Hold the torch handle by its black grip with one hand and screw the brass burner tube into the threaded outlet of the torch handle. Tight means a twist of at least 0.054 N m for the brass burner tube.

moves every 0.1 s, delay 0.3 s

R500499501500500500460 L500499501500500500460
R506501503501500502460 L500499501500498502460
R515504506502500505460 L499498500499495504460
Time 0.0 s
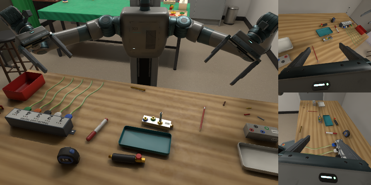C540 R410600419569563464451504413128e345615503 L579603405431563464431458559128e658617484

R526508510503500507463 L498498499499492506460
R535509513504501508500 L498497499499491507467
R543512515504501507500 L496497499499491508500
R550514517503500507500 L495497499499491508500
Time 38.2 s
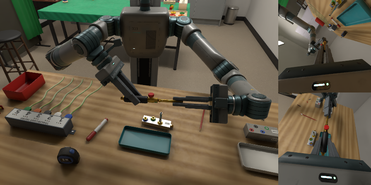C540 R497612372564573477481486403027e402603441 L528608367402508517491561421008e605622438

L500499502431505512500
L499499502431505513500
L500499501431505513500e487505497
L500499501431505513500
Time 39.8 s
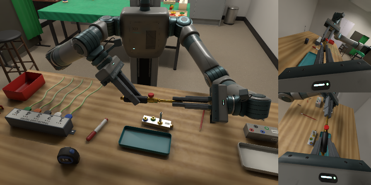C540 R497612372563574477482486403027e402603441 L527608367402508517510445583008e595629436

L500498502431505514500
L500498502431506513500
L499498502431506513500
L500499502431506513500
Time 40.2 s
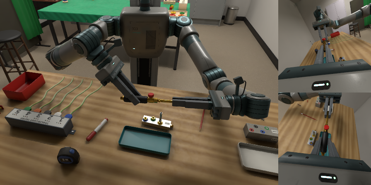C540 R497612372563574477482486403027e402603441 L527608367402508517518524595008e592631436

L500499502431506513500
L500499502444505511511
L500499502465503507500
hold
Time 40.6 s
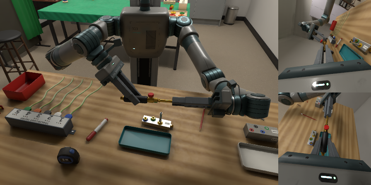C540 R497612372563574477481486403027e402603441 L527608367402508517514592536008e591631436

hold
L499498501511499498500e495496497
L500498501534498493500
L500498502554496490500
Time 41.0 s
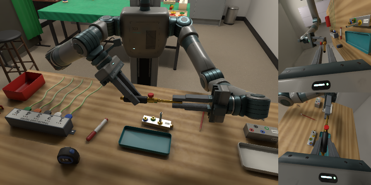C540 R497612372564573476480486403027e402603441 L527608367402508517505599486019e590632436

L500499502565495488500
L500499502568494487500
L500499502568495487500
L500499502568495487500
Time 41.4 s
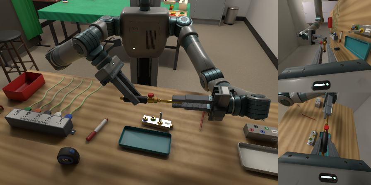C540 R497612372564573476480486403027e402603441 L527608366402508517511598517019e589631435

L500499501569495487500e501495500
L500499501569494487500
L499498502569494487500
L500498502568494487500
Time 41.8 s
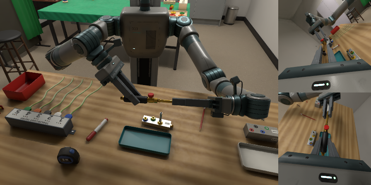C540 R497612372564574476480486403027e402603441 L527608367402508517518562577019e592630436

L500498502569495488500
L500499501569494488500
L500499501569494487500
L500499502568495487500e502495500
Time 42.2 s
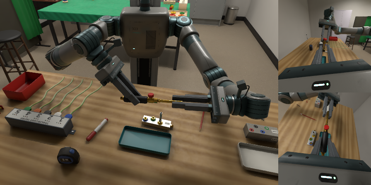C540 R497612372564574476480486403027e402603441 L527608367402508517514473595019e594630436

L500499502568495487500
L500499502569494487500
L500499501569494487500
L500499502569494487500
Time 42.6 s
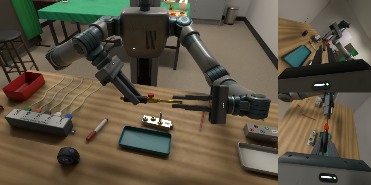C540 R497612372564574476480486403027e402603441 L527608367402508517503416554019e596628436

L499499502569495487500
L500499502569495487500
L500498501569495487500
L500499501568494487500
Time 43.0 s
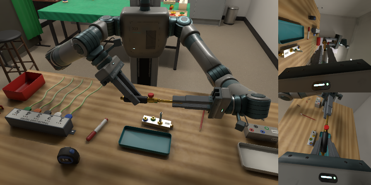C540 R497612372564574476480486403027e402603441 L527608367402508517487407466019e599627437

L500499501568494487500e502494499
L500499502568495487500
L500498502569495488500
L499499502569495488500
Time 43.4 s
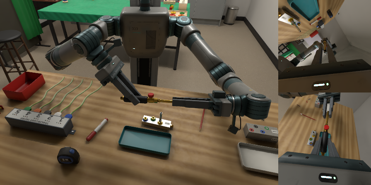C540 R497612372564574476480486403027e402603441 L527608366402508517481464409019e601625437

L499499502569495487500
L500499502556496489500
L500498501535497493500
hold
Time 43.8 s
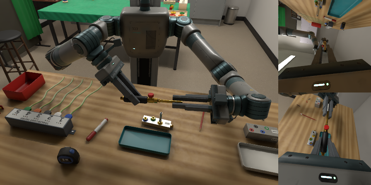C540 R497612372564574476480486403027e402603441 L527608366402507517488544411019e604623438

hold
hold
hold
L500499502500500500480
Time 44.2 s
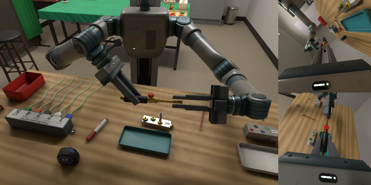C540 R497612372564574476480486403027e402603441 L527608366402508517497583444019e605621438

hold
R500499501
hold
L499499502496501501500
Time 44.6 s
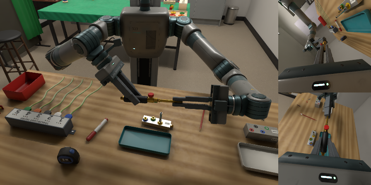C540 R497612372564573476480486403027e402603441 L527608366402508517497583444009e605621438

L499499502477502504500
L499499502455504508500
L499499502439505511500
L499499502433505512500
L499499502432505513500
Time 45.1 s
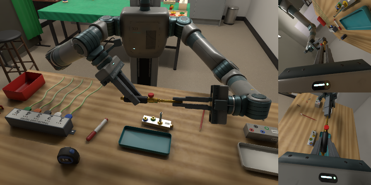C540 R497612372564573476481486403027e402603441 L527608366402508517494574433008e605621438

L499499502431505513500
L499499502431505513500e487507497
L499499502431505513500
L499499502431504513500
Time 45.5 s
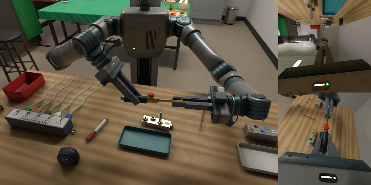C540 R497612372564573477481486403027e402603441 L527608366402507517483505402008e603623437

L499499502431504513500
L499499502431504513500
L499499501431504513500
L499498501431504513500
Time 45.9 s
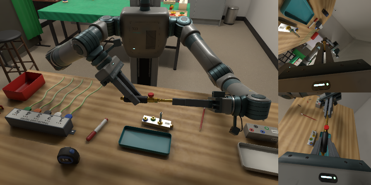C540 R497612372564573477482486403027e402603441 L527608367402508518482430431008e600626437

L499498501431504513500
L499498502431505513500
L499499502431505514500
L499499502431505514500e488505498
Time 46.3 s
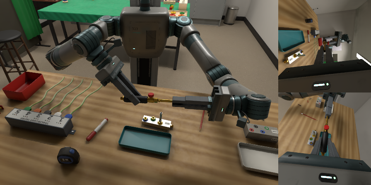C540 R497612372564574478482486403027e402603441 L527608367402508518493400506008e597627436

L499499502431505514500
L499499502431505514500
L499499502431505514500
L499499502431505514500
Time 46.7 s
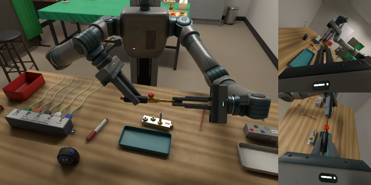C540 R497612372563574477482486403027e402603441 L527608367402509517508437577008e595629436

L499498502431505514500
L499498502432506514500
L499498502432506513500
L499499502431506513500
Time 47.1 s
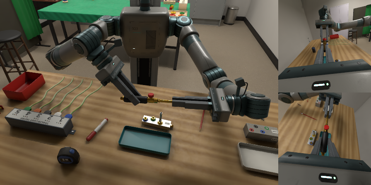C540 R497612372563574477482486403027e402602441 L527608367402508517518514597008e593630436

L499499502431505514500e491502498
L499499502431506514500
L499499502435505513511
L499498502454504509500
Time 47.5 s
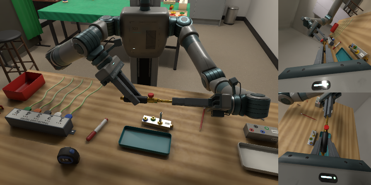C540 R497612372563574477481486403027e402603441 L527608367402508517516583554008e591631436

L500499502476502505500
hold
L500499501502500499500
L500499501522498495500
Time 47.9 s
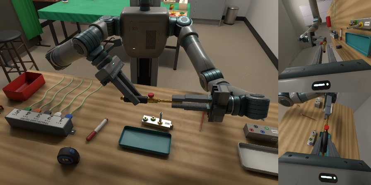C540 R497612372564573476480486403027e402603441 L527608367402508517506599489019e589632436

L500498502544496491500
L500498502560495489500e501497499
L500498502567495488500
L499499502568495488500
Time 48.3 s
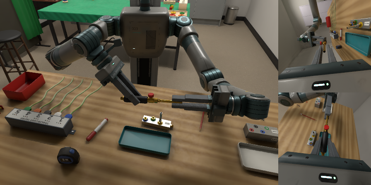C540 R497612372564573476480486403027e402603441 L527608366402508517508600499019e589631435

L499499501569495487500
L500499502569495487500
L501499502569494487500
L501498502568494487500e503497500
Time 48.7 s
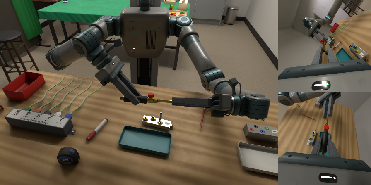C540 R497612372564574476480486403027e402603441 L527608367402508517518569570019e590631436

L500498501568494487500
L499499501569495488500
L499499501569495487500
L500499502569494487500
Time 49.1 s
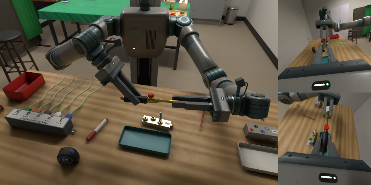C540 R497612372564574476480486403027e402603441 L527608367402508517516494598019e593630436

L500498502568494487500
L500499502569494487500
L500499502569495487500
L500499501569495487500
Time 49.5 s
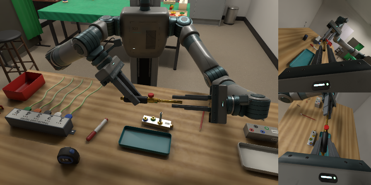C540 R497612372564573476480486403027e402603441 L527608366402508517504422563019e595629436

L500499501568494487500e502495499
L500499502568494487500
L500498502569494487500
L500499502569495487500
